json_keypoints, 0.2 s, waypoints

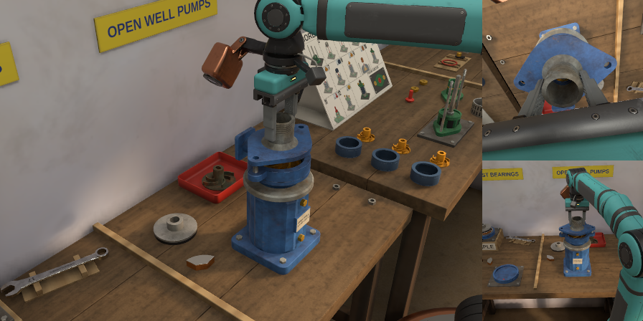R 524 -48 1032, 0 0 -100, 37 93 0, 54. Camera 348 779 1480, 25 -81 -53, -96 -29 -1
{"arm": {"points": [524.3, -47.7, 1151.8, 510.5, -82.0, 1031.8, 537.9, -13.5, 1031.8]}}

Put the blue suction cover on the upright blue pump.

{"arm": {"points": [524.5, -48.1, 1148.7, 512.4, -77.8, 1028.8, 536.2, -18.6, 1028.7]}}
